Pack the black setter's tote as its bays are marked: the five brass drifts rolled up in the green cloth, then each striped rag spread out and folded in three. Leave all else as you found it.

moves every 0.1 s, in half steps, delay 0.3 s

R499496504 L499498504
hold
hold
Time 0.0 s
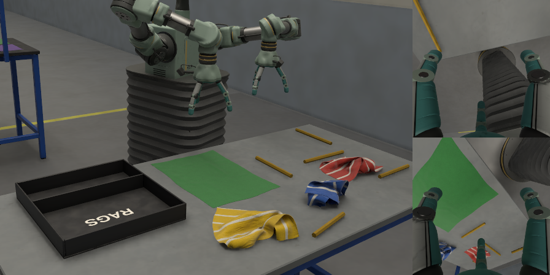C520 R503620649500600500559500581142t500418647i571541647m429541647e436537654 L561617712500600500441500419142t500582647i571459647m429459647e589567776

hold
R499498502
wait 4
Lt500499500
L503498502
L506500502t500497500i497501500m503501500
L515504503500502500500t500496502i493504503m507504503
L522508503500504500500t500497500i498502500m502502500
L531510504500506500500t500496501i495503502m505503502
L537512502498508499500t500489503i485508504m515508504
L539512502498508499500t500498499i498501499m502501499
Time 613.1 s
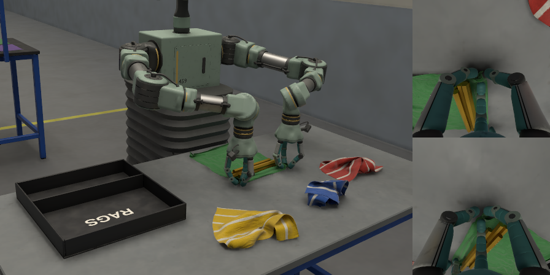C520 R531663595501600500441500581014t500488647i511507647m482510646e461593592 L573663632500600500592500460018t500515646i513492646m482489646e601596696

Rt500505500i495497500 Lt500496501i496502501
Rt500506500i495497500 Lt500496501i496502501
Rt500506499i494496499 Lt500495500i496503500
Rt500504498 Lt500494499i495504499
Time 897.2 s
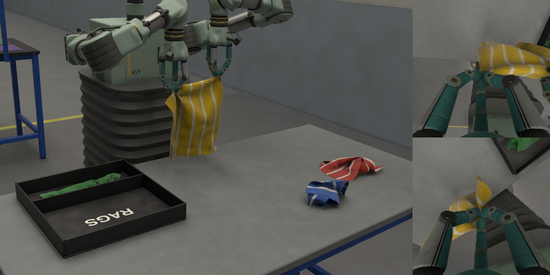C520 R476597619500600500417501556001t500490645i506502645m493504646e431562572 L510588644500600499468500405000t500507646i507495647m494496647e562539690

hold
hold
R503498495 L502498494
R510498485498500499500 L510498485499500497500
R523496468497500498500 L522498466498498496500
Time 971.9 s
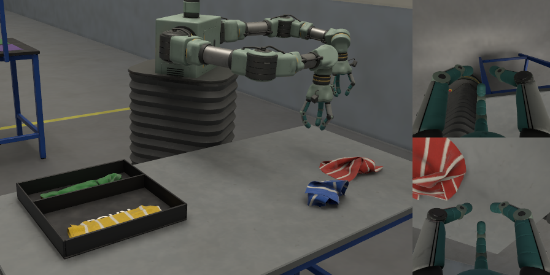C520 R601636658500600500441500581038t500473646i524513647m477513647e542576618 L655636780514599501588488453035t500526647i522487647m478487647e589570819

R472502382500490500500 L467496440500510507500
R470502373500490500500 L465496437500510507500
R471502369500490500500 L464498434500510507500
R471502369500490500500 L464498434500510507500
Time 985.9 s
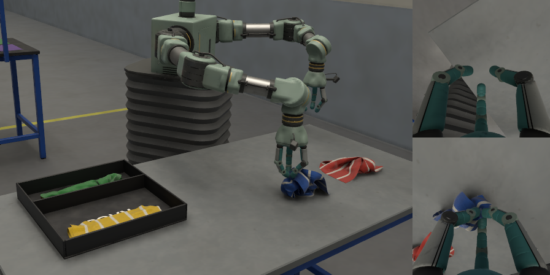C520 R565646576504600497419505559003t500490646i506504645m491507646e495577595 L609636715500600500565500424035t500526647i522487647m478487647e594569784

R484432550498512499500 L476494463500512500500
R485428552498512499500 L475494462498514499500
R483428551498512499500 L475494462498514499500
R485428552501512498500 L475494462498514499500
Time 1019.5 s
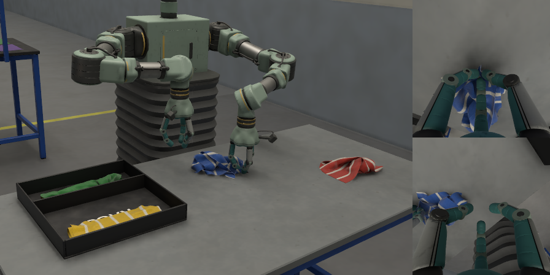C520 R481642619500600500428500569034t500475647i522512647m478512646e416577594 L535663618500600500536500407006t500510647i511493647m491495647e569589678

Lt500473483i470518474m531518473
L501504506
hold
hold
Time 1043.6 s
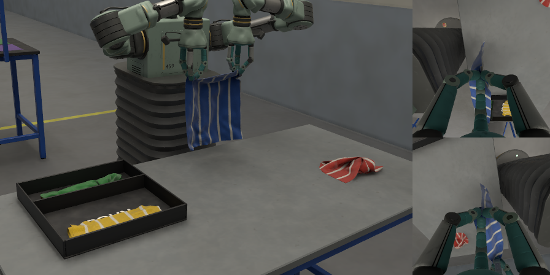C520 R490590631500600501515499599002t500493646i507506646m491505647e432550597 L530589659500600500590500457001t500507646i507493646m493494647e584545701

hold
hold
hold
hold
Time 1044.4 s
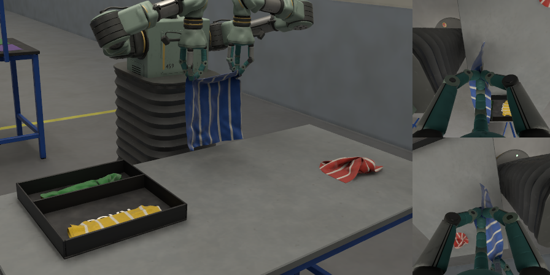C520 R490590631500600501515499599002t500493646i507506646m491505647e432550597 L530589659500600500590500457001t500507646i507493646m493494647e584545701

R497502505 L498500506
R496506507 L496500507
R492516512 L492504512501500498500
R492524516 L487506516
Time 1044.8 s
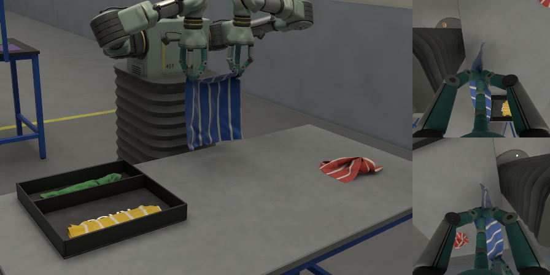C520 R490590631500600501515499599002t500493646i507506646m491505647e432550597 L530589659500600500590500457001t500507646i507493646m493494647e584545701

R490532520499498502500 L485510519
R491540518 L485514516
R498540506 L495520504
R509540494 L508526488500502500500
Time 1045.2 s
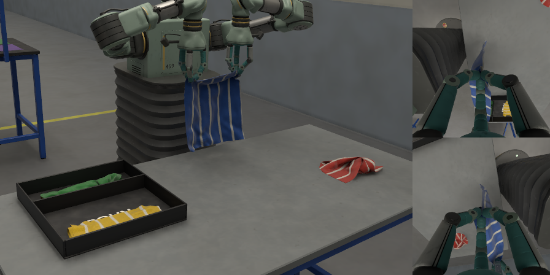C520 R489592632500600501515499599002t500493646i507506646m491505647e432553597 L528590661500600500590500457001t500507646i507493646m493494647e584546700

R518536480 L518528476
R522532474 L522530469
R524528470 L525530469
R523528468 L525530469
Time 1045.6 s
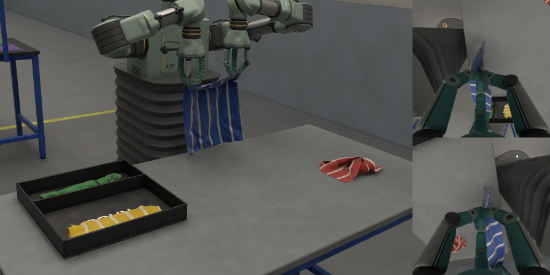C520 R489598633500600500515500599002t500492647i507506646m491505647e433556596 L527593661500600500590500457001t500507646i507493646m493494647e584548699

R522528469498500499500 L525530469500502500500
R522528469 L523530468
R521530471498502499500 L525532469
R522530469 L524532470498502499500
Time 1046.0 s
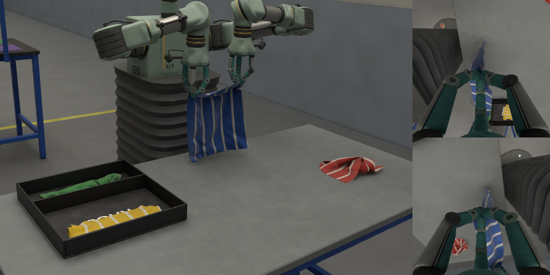C520 R493603628499600501515500599002t500492647i507506646m491505647e433559596 L531598656500600501590500456001t500507646i507493646m493494647e585551699

R524532470 L524534470
R521532471 L523534472498502499500
R520534473500502500500 L521534471
R520532473 L521534471500502500500
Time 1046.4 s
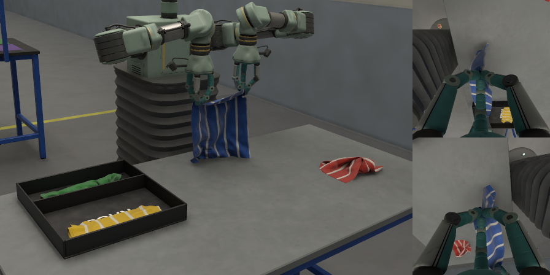C520 R497609623500600500515500599002t500492647i507506646m491505647e434562595 L536604650500600501589500455001t500507646i507493646m493494647e586554698

R520532473 L522534469
R521532471498502499500 L523534472500502500500
R521534471 L523534472
R521534471 L523534472498502499500
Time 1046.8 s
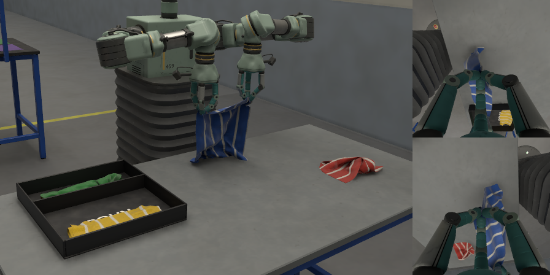C520 R501615617500600500516500599002t500492647i507506646m491505647e436566595 L540610645500600501589500454001t500507646i507493646m493494647e586558697

R523532472500502500500 L523534472
R520532473 L521534471
R520532473500502500500 L521534471500502500500
R520534473 L521534471
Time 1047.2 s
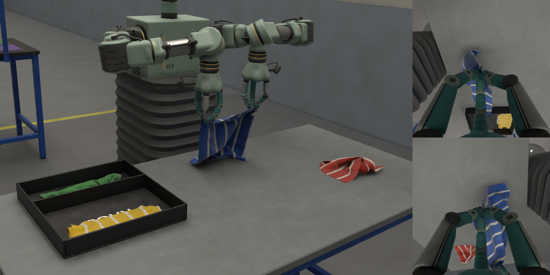C520 R504620613500600500517500599002t500492647i507506646m491505647e437569595 L543616640500600501588500453001t500507646i507493646m493494647e585561696

R520534473498502499500 L523536472
R521532471498502499500 L523534472498502499500
R521532471 L524534470498502499500
R521532471499502502500 L523534472
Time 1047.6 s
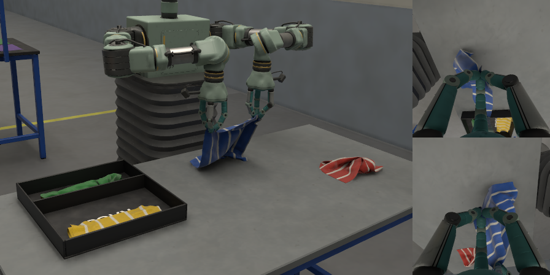C520 R508626608500600500518500598002t500492647i507506646m491505647e439572595 L547622635500600501588500452001t500507646i507493646m493494647e585564694

R520534473500502500500 L523534472500502500500
R520532473 L523534472
R520532473498502499500 L523534472
R520532473 L521536471
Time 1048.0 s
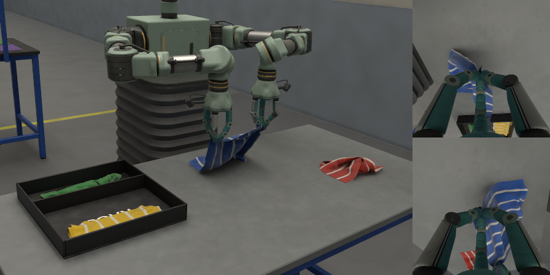C520 R511632603500600500519500598002t500492647i507506646m491505647e441575596 L551628630500600501587500451001t500507646i507493646m493494647e584567692

R519532474 L521536471498502499500
R519530474500502500500 L522536474
R519530474 L522536474
R519532474 L523534472500502500500
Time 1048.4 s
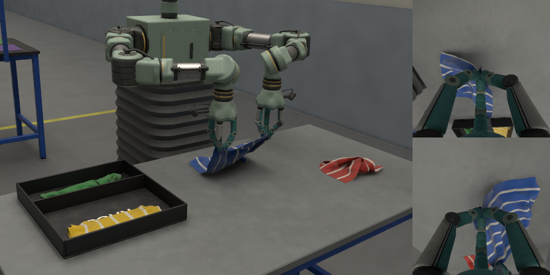C520 R515637598500600500520500598002t500492647i507506646m491505647e444578596 L555634625500600501587500451001t500507646i507493646m493494647e582571689

R519532474498502499500 L521534471
R518530476 L523534472500502500500
R518530476 L520536473
R518530476500502500500 L522534474498502499500
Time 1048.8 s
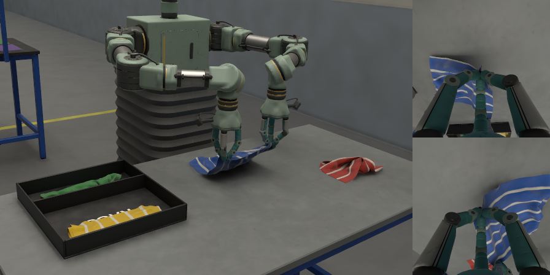C520 R519643594500600500521500598002t500492647i507506646m491505647e448581597 L558640620500600501587500450001t500507646i507493646m493494647e580575687

R519530474 L522536474
R519530474 L522536474498502499500
R518532476498502499500 L523536472
R516532475 L520536473
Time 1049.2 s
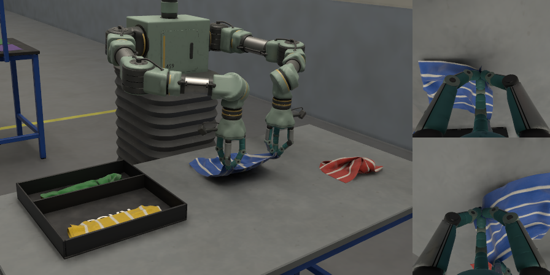C520 R522648589500600500522500598002t500492647i507506646m491505647e452584599 L562646615500600501586501449001t500507646i507493646m493494647e576578683

R516532475 L520536473500502500500
R515530477 L518536476
R514528483 L518534480
R510524488 L514532485
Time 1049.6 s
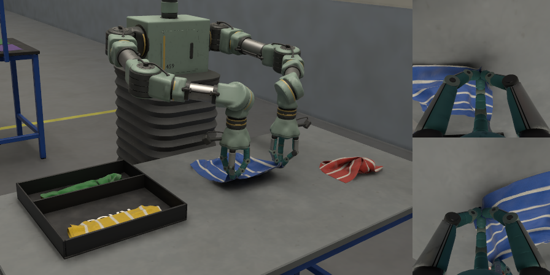C520 R525654585500600500523500597002t500492647i507506646m491505647e456587601 L566653610500600501586500448001t500507646i507493646m493494647e572582679

R507518493499502502500 L509524489
R503512495 L506516494
L503506499
hold
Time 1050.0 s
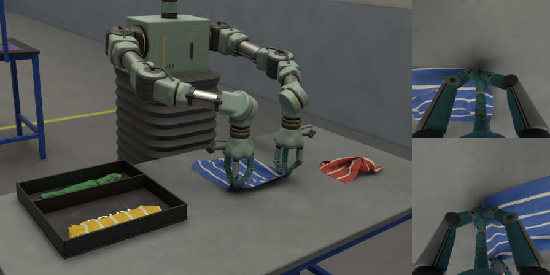C520 R528660581500600500523500597002t500492647i507506646m491505647e461590604 L569659605500600501585501447001t500507646i507493646m493494647e564587674

hold
hold
hold
hold
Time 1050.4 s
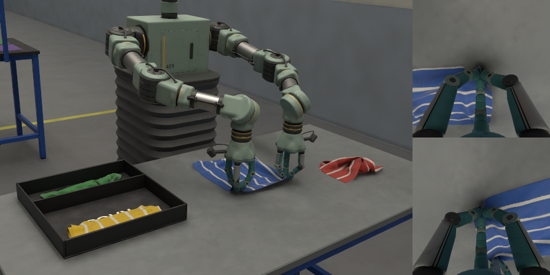C520 R528661580499600500524500597002t500492647i507506646m491505647e462591604 L570661604500600501585501447001t500507646i507493646m493494647e563588673

hold
R498492503 L498492506
R498484503 L497484508
R497472505 L496470509
R496460507501498498500 L492456512498498499500
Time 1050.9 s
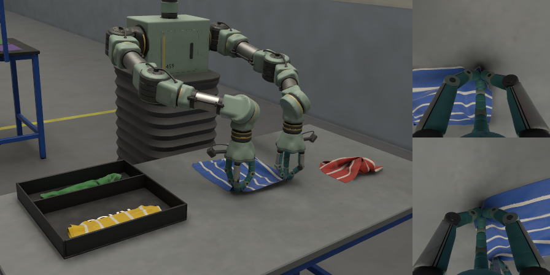C520 R528661580499600500524500597002t500492647i507506646m491505647e462591604 L570661604500600501585500447001t500507646i507493646m493494647e563588673

R495450508 L490442515
R495440508 L489434517
R495436508500498500500 L487428516
R496434507 L489428517500498500500
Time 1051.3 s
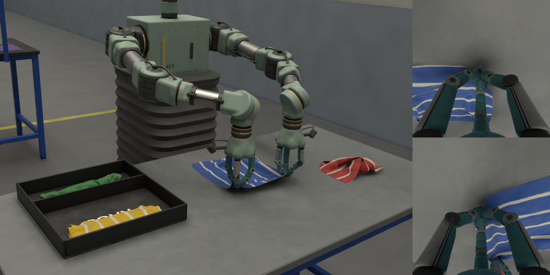C520 R528657580500600500523500597002t500492647i507506646m491505647e462589603 L569657605500600500585500448001t500507646i507493646m493494647e565586674

R497434508 L489426514
R497434505498498499500 L491426513498498499500
R497432505 L493424510
R498430503497498498500 L495424508497498498500
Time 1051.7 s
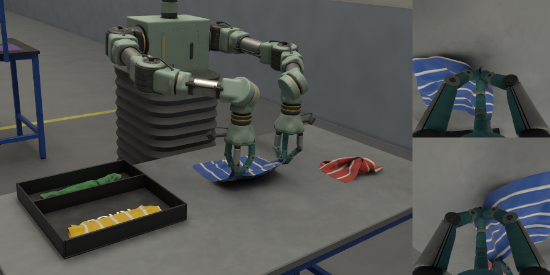C520 R528647581500600500522500597002t500492647i507506646m491505647e460583602 L568646607501600500586499448001t500507646i507493646m493494647e569579677

R499430502497498498500e501472498 L496424507497498498500e503466507
R502430501495498497500e502470501 L496424507497498498500e500482500
R502430501495498497500 L497424505497500498500e496462499
R500430500495498497500 L498426503497500498500e493456500
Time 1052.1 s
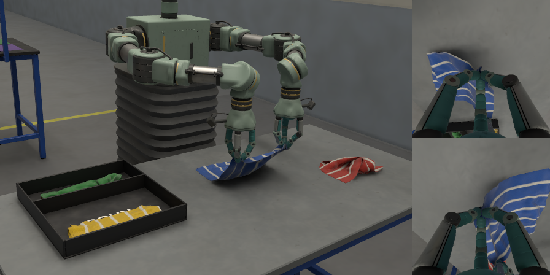C520 R528635581501600498521501598002t500492647i507506646m491505647e458575601 L567632608502600498586498450001t500507646i507493646m493494647e572570680

R500430500 L498424503495500497500e493448500
R500428500497498498500 L497424505495498497500e493456500
R501428498495498497500 L497424505495498497500
R503430499495496497500 L499426504495498497500
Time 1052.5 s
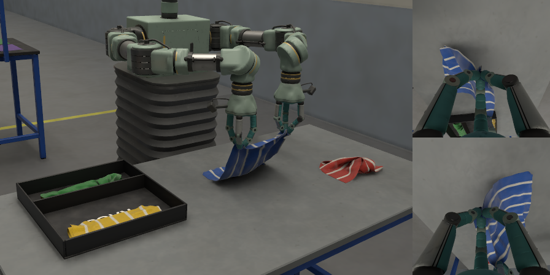C520 R528626581503600496520503598002t500492647i507506646m491505647e458571600 L567622608503600496586496450001t500507646i507493646m493494647e573565681

R501430498495498497500 L501426503495498497500
R501430498495498497500 L502426501495498497500
R502430497495498497500 L501424498495498497500
R503430495493498496500 L502426497496498495500
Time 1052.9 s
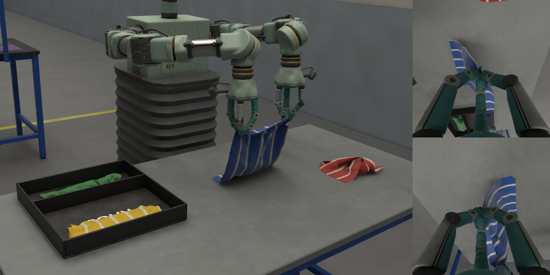C520 R528615580505600494519505598002t500492647i507506646m491505647e457564601 L566610608505600494587493451001t500507646i507493646m493494647e573557682

R503436495493496496500 L503432495494498494500
R503444495 L502440497
R502456497495498497500 L503454499495498497500
R503468499 L503466499
